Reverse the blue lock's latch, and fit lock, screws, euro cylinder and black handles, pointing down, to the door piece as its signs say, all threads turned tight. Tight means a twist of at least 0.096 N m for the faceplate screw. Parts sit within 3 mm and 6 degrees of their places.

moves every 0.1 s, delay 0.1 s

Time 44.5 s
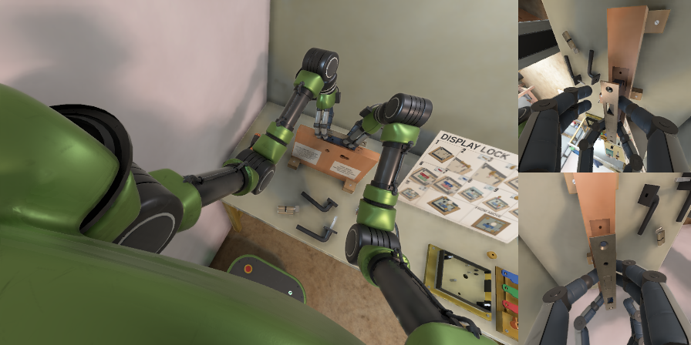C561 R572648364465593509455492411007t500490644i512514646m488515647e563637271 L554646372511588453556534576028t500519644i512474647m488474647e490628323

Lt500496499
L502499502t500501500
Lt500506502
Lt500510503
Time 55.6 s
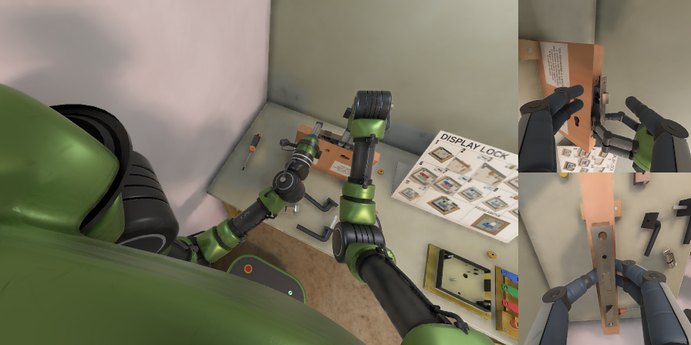C561 R572651365499600500453500412009t500488644i512515647m488515646e555637274 L543642362542548577522412542060t500539646i512462647m488462647e445655268

Rt500497500i500503500m500503500
Rt500497500i500504500m500503500
Rt500492500i500507500m500505500
Rt500493501i500508500
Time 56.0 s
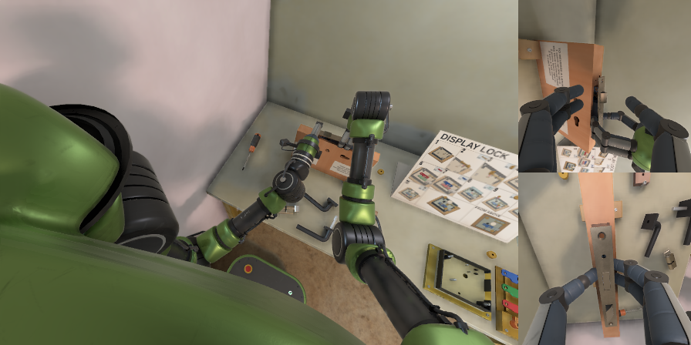C561 R572652365500600500453500412017t500483644i512517646m488518646e554637274 L543642362542548577522412542060t500539646i512462647m488462647e445655268

Ri500507500
Ri500504500m500502500
Ri500499500
Rt500499500
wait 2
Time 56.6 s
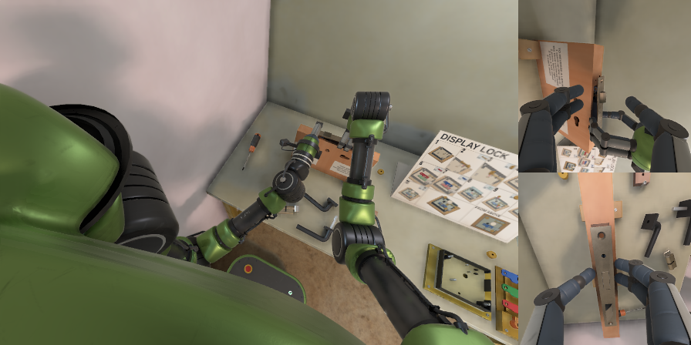C561 R572652365500600500453500412027t500477645i512522646m488522646e554637274 L543642362542548577522412542060t500539646i512462647m488462647e445655268

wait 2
R500498499
R500492499
R500484499
R500479499
R499478499
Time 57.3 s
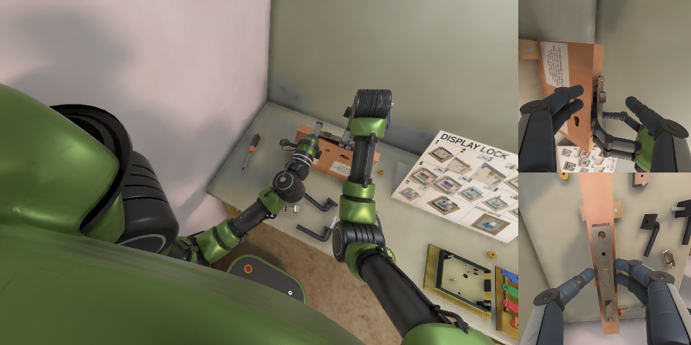C561 R572648365500600500453500412027t500477645i512522646m488522646e555636275 L543642362542548577522412542060t500539646i512462647m488462647e445655268

R499484498
hold
hold
R500498499
